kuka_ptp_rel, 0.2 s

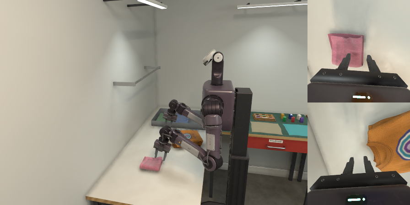R joints -7 -6 9 126 -9 -104 -92, 431 -254 942, 26 0 -97, -97 0 -26, 30. L joints -6 12 -29 118 20 -96 -84, 408 114 873, 21 -2 -98, -97 8 -21, 50. Torso joints 786. Base. Camera 69 1428 1713, 26 -92 -31, -97 -26 -4

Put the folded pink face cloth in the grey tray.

L: PTP_REL {A1 0.15, A2 1.46, A3 -1.17, A4 -0.04, A5 1.40, A6 0.62, A7 3.87}
